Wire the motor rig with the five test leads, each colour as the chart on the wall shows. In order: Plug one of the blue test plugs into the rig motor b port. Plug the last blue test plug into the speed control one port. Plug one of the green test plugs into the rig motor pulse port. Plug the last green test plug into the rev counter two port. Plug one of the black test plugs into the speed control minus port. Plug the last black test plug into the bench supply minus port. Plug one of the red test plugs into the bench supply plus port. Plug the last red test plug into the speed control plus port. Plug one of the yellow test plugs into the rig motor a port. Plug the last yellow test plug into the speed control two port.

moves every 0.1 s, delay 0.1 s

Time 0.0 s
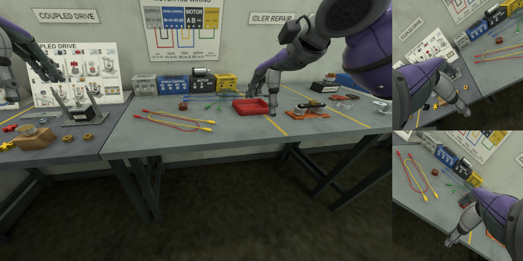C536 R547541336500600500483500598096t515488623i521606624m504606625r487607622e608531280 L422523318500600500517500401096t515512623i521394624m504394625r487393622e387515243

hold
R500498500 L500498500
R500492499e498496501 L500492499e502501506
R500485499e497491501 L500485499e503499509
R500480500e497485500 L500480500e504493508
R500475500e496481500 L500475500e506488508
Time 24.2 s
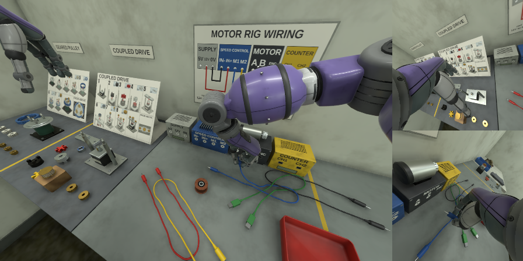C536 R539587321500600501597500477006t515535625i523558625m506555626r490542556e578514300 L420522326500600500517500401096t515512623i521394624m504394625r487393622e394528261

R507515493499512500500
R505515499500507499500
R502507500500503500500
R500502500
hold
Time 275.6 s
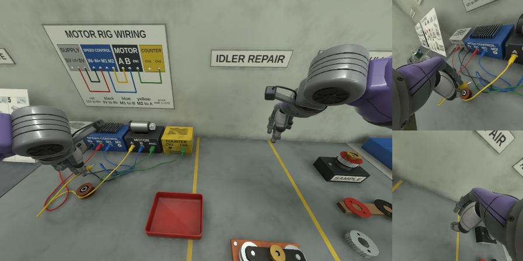C536 R562564329500600500534500594026t515526624i523567625m506567625r490540566e618522266 L415584311500600500587500450006t515466624i524444625m506446625r490458556e386519245

L492500492e496500490 B502497492
L494500494500499500500 B502498494
L497500497
L499500499 B500499499
hold
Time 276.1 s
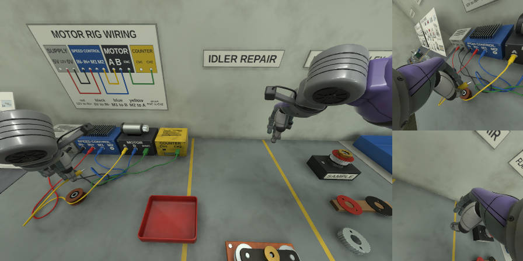C536 R562564329500600500534500594026t515526624i523567625m506567625r490540566e618522266 L411584307500600500588500452006t515466624i524444625m506446625r490458556e383519240

hold
L500500500
hold
hold
hold
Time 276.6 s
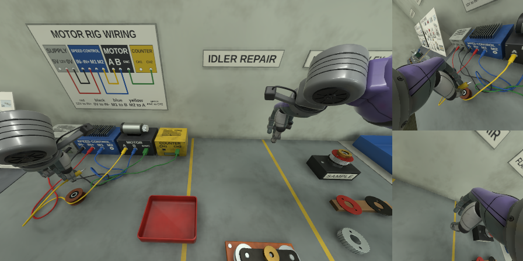C536 R562564329500600500534500594026t515526624i523567625m506567625r490540566e618522266 L411584307500600500588500452006t515466624i524444625m506446625r490458556e384519240

L500500506500492500500
L499501513500485500500
L499503518500482500500
L499505519500481500500
L499508520500481500500
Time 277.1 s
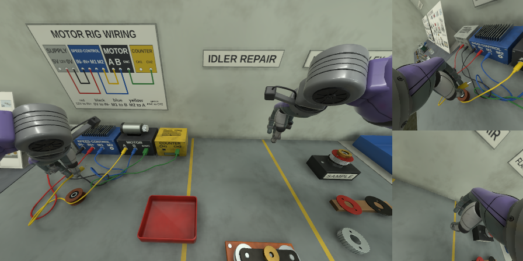C536 R562564329500600500534500594026t515526624i523567625m506567625r490540566e618522266 L411585311500600500595500469006t515466624i524444625m506446625r490458556e387519248

L499512521500482500500e518503529
L499515519501487501500e515504523
L499515514501493501500e511505516
L499510507
L500503502
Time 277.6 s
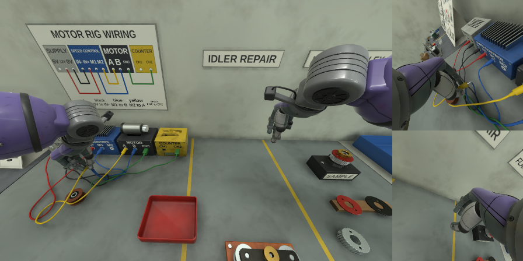C536 R562564329500600500534500594026t515526624i523567625m506567625r490540566e618522266 L410591321500600500600500496006t515466624i524444625m506446625r490458556e395520261

hold
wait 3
L500500500
hold
hold
L500506510500498499500
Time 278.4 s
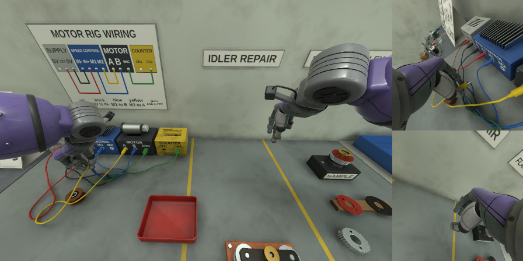C536 R562564329500600500534500594026t515526624i523567625m506567625r490540566e618522266 L410592322499600500600501496006t515466624i524444625m506446625r490458556e396521262

L500511519500497499500
L500514525500496500500
L500515527500496501500
L501512526
L501507522500499500500
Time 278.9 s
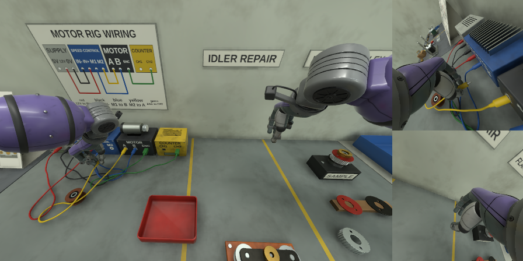C536 R562564329500600500534500594026t515526624i523567625m506567625r490540566e618522266 L410599333500600500600500502006t515466624i524444625m506446625r490458556e402525269

L500503519
L500501515
L501500512
L501500509
L501500507e506497503
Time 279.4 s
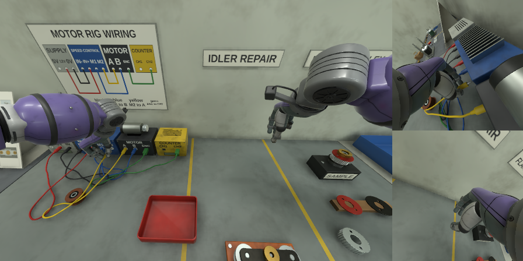C536 R562564329500600500534500594026t515526624i523567625m506567625r490540566e618522266 L411600342500600499600500503006t515466624i524444625m506446625r490458556e409529276

L500500505
L499499504
L500500504
hold
hold
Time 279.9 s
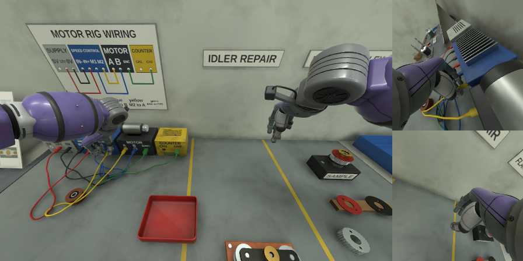C536 R562564329500600500534500594026t515526624i523567625m506567625r490540566e618522266 L411600345500600500600500503006t515466624i524444625m506446625r490458556e412528277

hold
L500500503t502487496i499506498m499506497r500499499
L501500505
L501500506t502486496i498507498
L502500506501500500500
L502500506
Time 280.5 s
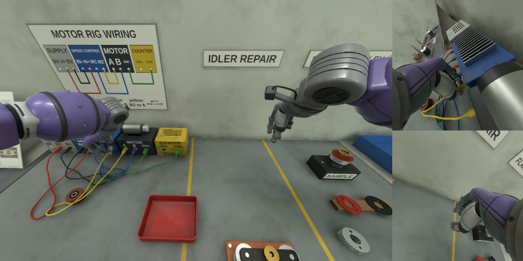C536 R562564329500600500534500594026t515526624i523567625m506567625r490540566e618522266 L411600346500600499600500503006t514466624i524444625m506446625r490457555e413529278

Lm500507497
hold
hold
L501500501t503488496i499506497m500506497r500501501
L500500499t502494499i500502499m500500499r500502505
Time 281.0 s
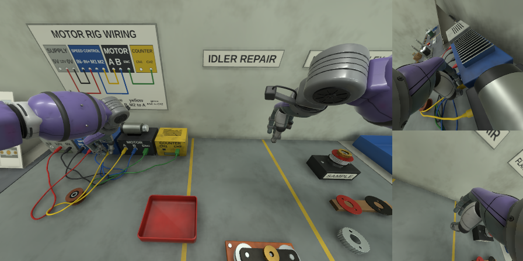C536 R562564329500600500534500594026t515526624i523567625m506567625r490540566e618522266 L411600346500600500600500503006t514466624i523443625m506446625r490457555e414529279

L500501498t501500500i500496500m501494500
L500502498t501503500i500495500m501493500r500503507
Li500496500m501493500r500501507
L500501499m500497500
hold
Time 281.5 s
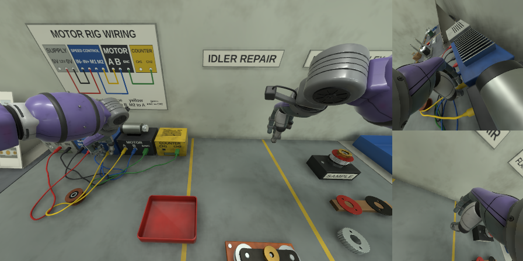C536 R562564329500600500534500594026t515526624i523567625m506567625r490540566e618522266 L411600345500600500600500503015t515468624i523438625m507438625r490460565e413529278

hold
Lt500498500i500503500m500502500
Lt500496500i500505500m500504500
Li500505500m500504500
Lt500497500i500505500m500505500
Lt500502500i500500499m500505500
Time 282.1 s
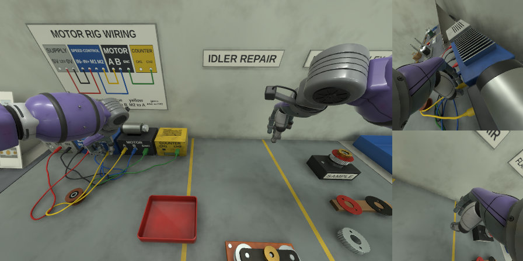C536 R562564329500600500534500594026t515526624i523567625m506567625r490540566e618522266 L411601345500600500600500503010t515466624i524441626m506441625r490460566e413529278

Li500500499m500505500
Lt500499500i500502500m499500500
Lt501485496i499509498m499505497r500500498
Lt503472489i497515494m499511493r500500497
Lt504464483i496519492m499516491r500500497
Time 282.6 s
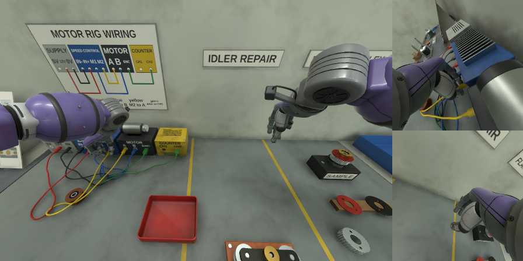C536 R562564329500600500534500594026t515526624i523567625m506567625r490540566e618522266 L411600345500600500600500503007t515466624i524443626m506445625r490460566e413529278

L500500501r500500497
L501500504r500500497
L503500509t505465483i494519492m497516492r500500497
L504500512t505465482r500500497
L505500513i497520491m498517491r500499497
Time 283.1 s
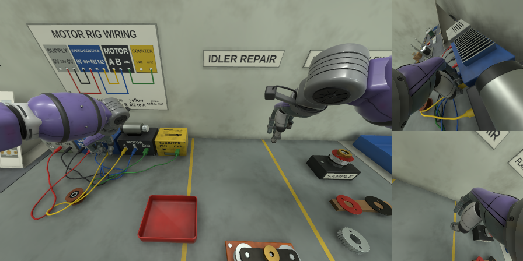C536 R562564329500600500534500594026t515526624i523567625m506567625r490540566e618522266 L411601346500600500600500503004t513464624i523443626m507445624r490459561e414530279

L505500512501500500500
L505500512
L504500512t509466483i499522491m502517491r500499498
hold
hold
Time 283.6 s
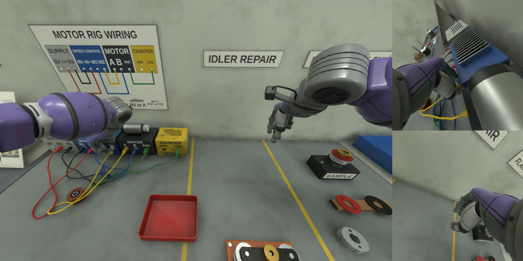C536 R562564329500600500534500594026t515526624i523567625m506567625r490540566e618522267 L412601348499600498600501504004t509463623i523443626m503444625r490458557e417531281

Lt510466483m500519489r500499499
hold
hold
L503500507t510462480i492523489m498521488
L503501504t510460477i491524488m498523487
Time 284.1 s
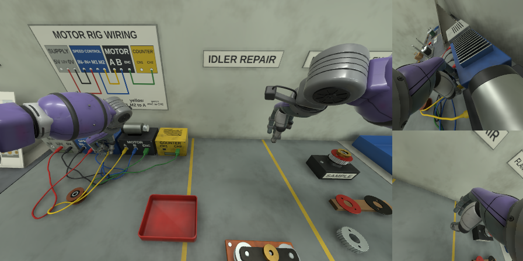C536 R562564329500600500534500594026t515526624i523567625m506567625r490540566e618522267 L411601348499600498600501505003t511462623i527444626m507444625r490457556e417531282

L505501507t510459477
L508500511i493525488
L509499514
L509499515
L506500514i493527487m499524486
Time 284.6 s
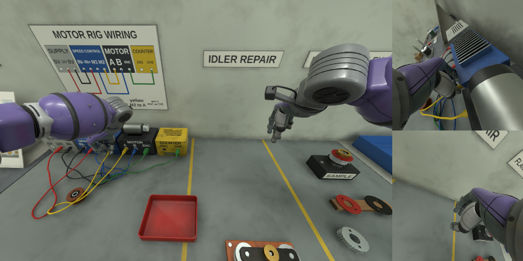C536 R562564329500600500534500594026t515526624i523567625m506567625r490540566e618522267 L412601348499600498600501505003t510461623i525442627m505443626r490457556e417531282

L504500514
L504501513
L506502513
L507501513
hold
L507500513
hold
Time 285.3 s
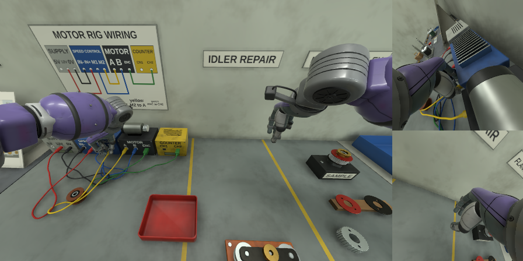C536 R562564329500600500534500594026t515526624i523567625m506567625r490540566e618522267 L412601349499600498600501505003t510461623i525443627m505443626r490457556e417532282

hold
L504500506t510466482i494524489m499522488
L500500500t508473488i495520492m500518491
L499500497t506480493i496516494m500514494
L500501496t506483494i497514495m501512495
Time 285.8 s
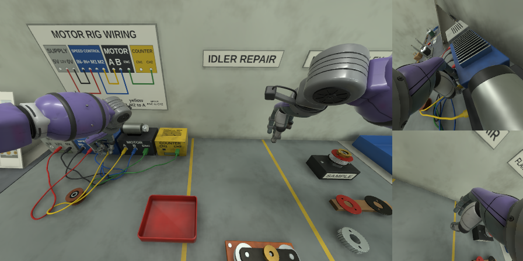C536 R562564329500600500534500594026t515526624i523567625m506567625r490540566e618522266 L411600347499600500600501504004t511462623i525442627m505444626r490457556e415531280

L500501496t506484495i497513495m502510496
Lt504486496i497512496m500509496
Lt503487496i497511496
Lt503487496i497510497m500507497
Lt502488496
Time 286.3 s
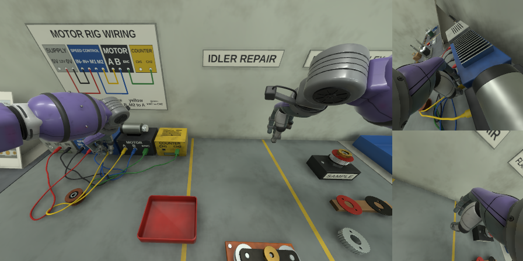C536 R562564329500600500534500594026t515526624i523567625m506567625r490540566e618522266 L411600346500600500600500503005t514465625i525443627m507445626r490457556e413530278

Lt502492498i498505498m499502498r500501502
Lt501501499i500495499m500494499r500501505
Lt501507500i500491499m500489500r500502509
Lt501508500i499491499m500489500r500502508
Lt500507500i499494499m499493500r500501505
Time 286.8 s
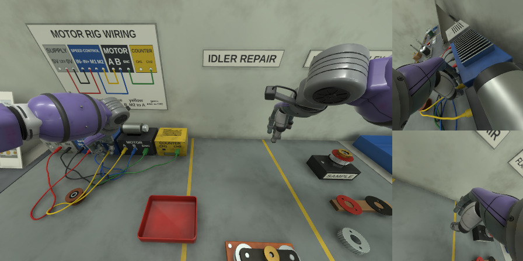C536 R562564329500600500534500594026t515526624i523567625m506567625r490540566e618522266 L411600346500600500600500503016t515469624i524437626m507437625r490459563e413530278

Lt500503500i499498500m499498500
Lr500500501
L500498499e500495499
L500487495t500499500e496487496
L500475490500501500500
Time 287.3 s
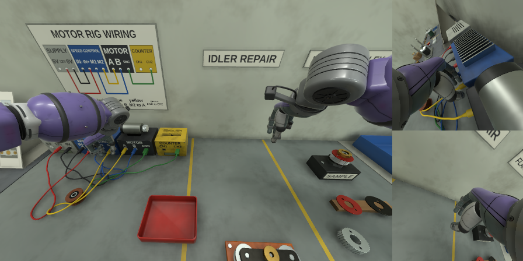C536 R562564329500600500534500594026t515526624i523567625m506567625r490540566e618522266 L411600346500600500600500503025t515473625i523433626m506433625r490460566e413530278

L499471477500502500500
L499475465500503500500
L498484460499503500500
L498491462499503500500
L499497472e483494480
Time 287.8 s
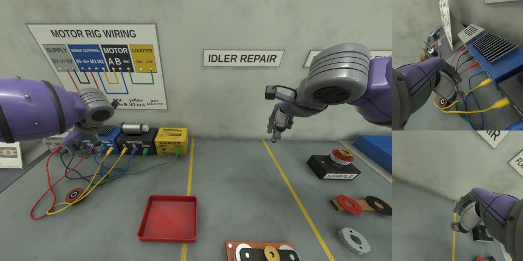C536 R562564329500600500534500594026t515526624i523567625m506567625r490540566e618522266 L410588330499600501600501498024t515473625i523433626m506433625r490460566e402520268

L500499480499502499500e489495486
L500500488
L500501494
hold
L500500499
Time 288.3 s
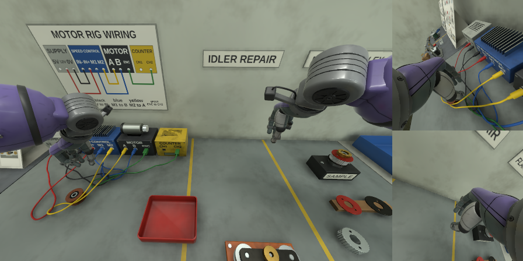C536 R562565329500600500534500594026t515526624i523567625m506567625r490540566e618522266 L410588322500600500600500496024t515473625i523433626m506433625r490460566e396519261

hold
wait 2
L500492508500499500500
L500485518
L501488531500498500500
L501500539500497501500
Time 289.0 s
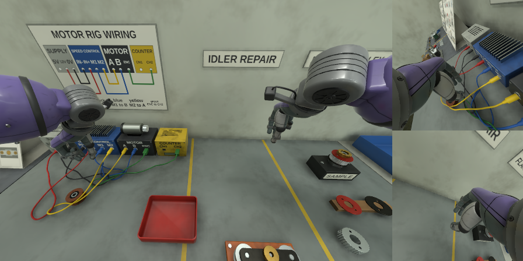C536 R562564329500600500534500594026t515526624i523567625m506567625r490540566e618522266 L410583328500600500600500497024t515473625i523433626m506433625r490460566e397518263

L501514540500496501500e529511530
L501524534501497500500e528515527
L501529524501498500500
L500530514
L500526507
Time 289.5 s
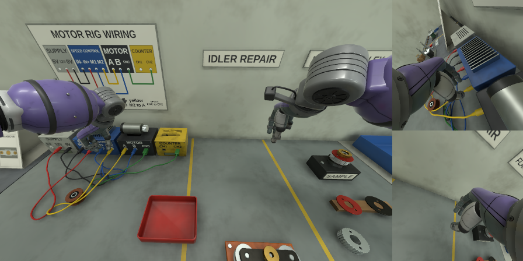C536 R562564329500600500534500594026t515526624i523567625m506567625r490540566e618522266 L411594345500600499600500503024t515473625i523433626m506434625r490460566e411524276

L500521503
L500512500
hold
L500500500
hold
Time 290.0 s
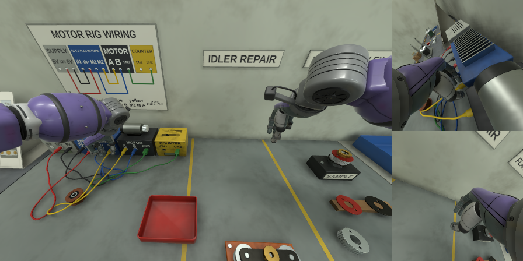C536 R562564329500600500534500594026t515526624i523567625m506567625r490540566e618522266 L411601346500600500600500503024t515473625i523433626m506433625r490460566e413530278

Lt500497500i500504500m500503500
Lt500495500i500506500m500505500
Lt500495500i500507500m500505500
Lt500495500i500507500m500505500
Lt500495500i500507500m500505500
Lt500495500i500507499m500505500
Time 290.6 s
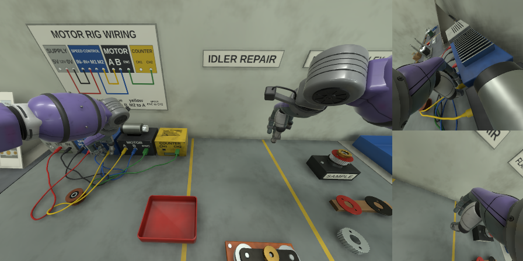C536 R562564329500600500534500594026t515526624i523567625m506567625r490540566e618522266 L411601346500600500600500503011t515467625i524441626m506440625r490460566e413530278

Lt500500499i500502499m500505500
Lm500505500
Lt500498499i499503499m500501500
Lt501483496i498510497m500506497r500500499
Lt503470489i497516494m499511493r500500497
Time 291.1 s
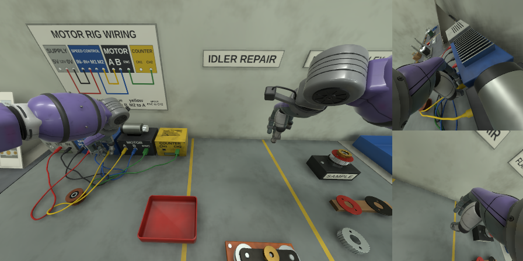C536 R562564329500600500534500594026t515526624i523567625m506567625r490540566e618522266 L411601346500600500600500503008t515467624i524443626m506445626r490460566e413530278

Lt505462482i496521491m499516490
L500500501t505463481r500500497
L500500503r500500497
L501500505
L502500507t507464482r500500497
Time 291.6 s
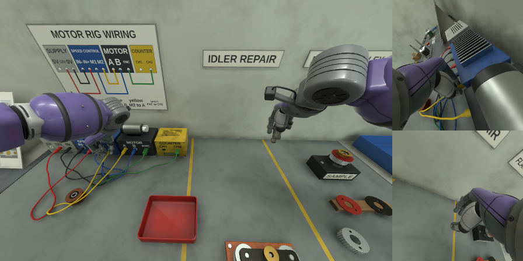C536 R562564329500600500534500594026t515526624i523567625m506567625r490540566e618522266 L411601347500600500600500503004t512464624i517443626m503446625r490460561e414530279

L503500508
L504500509r500499497
L505501510
L504500509
L502499508r500499498
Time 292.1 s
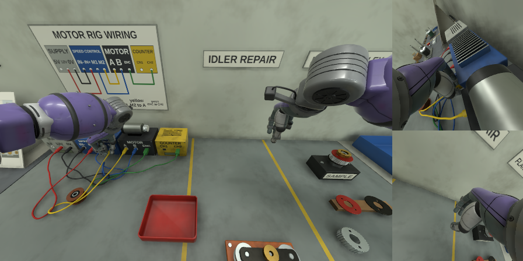C536 R562564329500600500534500594026t515526624i523567625m506567625r490540566e618522267 L412601349500600499600501504004t509463624i516442626m503444625r490459558e417531281

hold
L503500508
hold
hold
L501500504t509468485i504521492m502516492r500499500
L499500501t508475490i505517494m502512494
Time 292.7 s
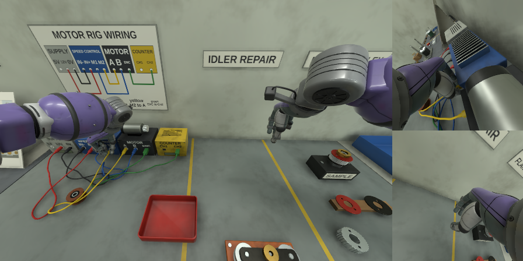C536 R562564329500600500534500594026t515526624i523567625m506567625r490540566e618522267 L412601349500600499600500504005t509463624i516442626m503444625r490458556e417532281

L499500499t507479492i504515494m503510495
L499499497t506482494i500513495m503509496
Lt505485495i498511496m501508497
L500500500t503486496i497510497m500507497
Lt503487496m499506497
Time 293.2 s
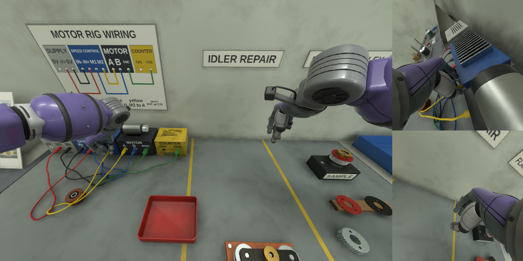C536 R562564329500600500534500594026t515526624i523567625m506567625r490540566e618522266 L411601347500600500600500503005t513464624i525443626m507444625r490457556e414531279

Lt503488497i498509497
Lt503488497m499505498
Lt503493498i499504498m500501499r500501502
Lt502501499i500495499m500494500r500501505
Lt502507499i500490499m500489500r500503509
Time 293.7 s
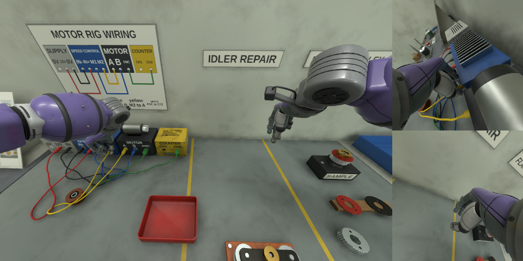C536 R562564329500600500534500594026t515526624i523567625m506567625r490540566e618522266 L411601347500600500600500503006t513465625i524443627m506444625r490457556e414531279

Lt502509500i499490499m500489500
Lm500493500r500501505
Lt500503500i500498500m500498500
hold
L500498499
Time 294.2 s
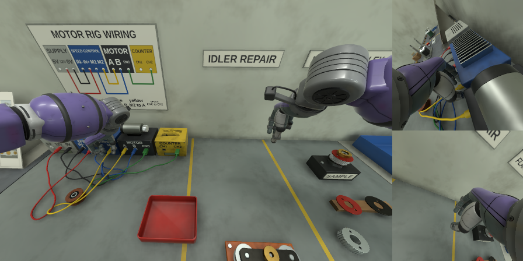C536 R562564329500600500534500594026t515526624i523567625m506567625r490540566e618522266 L411601347500600500600500503026t515474624i524432625m506433625r490460566e414531279

L500488495e496489497
L500478490500501500500
L499473479500504500500
L498472467500506500500
L498476459500507500500
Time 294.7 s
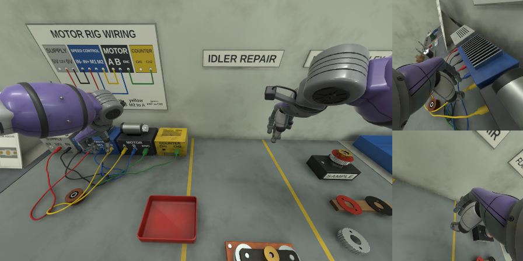C536 R562564329500600500534500594026t515526624i523567625m506567625r490540566e618522266 L411591340500600501600500499026t515474624i524433625m506433625r490460566e408524274

L499479455499507500500e469483464
L499483455499507500500e473485464
L499486456499507500500
L499490460499507500500
L499493466499506499500
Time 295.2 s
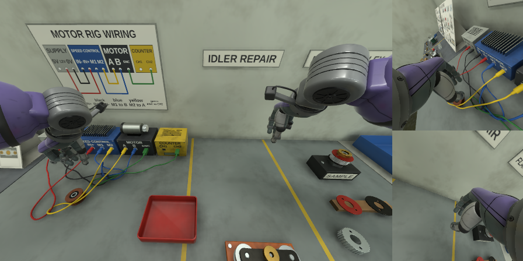C536 R562564329500600500534500594026t515526624i523567625m506567625r490540566e618522266 L410581317499600501599501485026t515474624i524433625m506433625r490460566e393516256

L499495475499504499500
L499497483499503500500
L499498491
L500499495
L500500498
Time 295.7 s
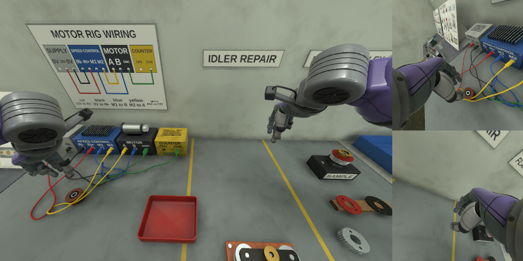C536 R562564329500600500534500594026t515526624i523567625m506567625r490540566e618522266 L409579306500600500598500479026t515474624i524433625m506433625r490460566e386517245

L500500499500501500500
hold
L500500500500500500500
hold
hold
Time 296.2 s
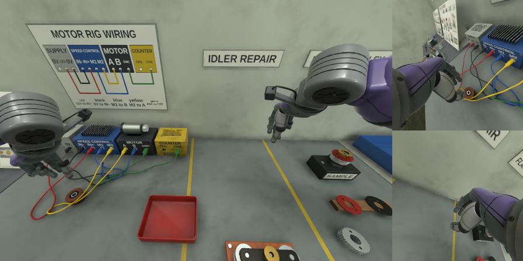C536 R562564329500600500534500594026t515526624i523567625m506567625r490540566e618522266 L409579306500600500598500479026t515474624i524433625m506433625r490460566e386517244

hold
hold
hold
hold
hold
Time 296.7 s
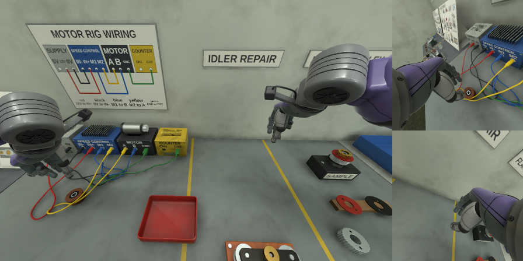C536 R562564329500600500534500594026t515526624i523567625m506567625r490540566e618522266 L409579306500600500598500479026t515474624i524433625m506433625r490460566e386517244

done
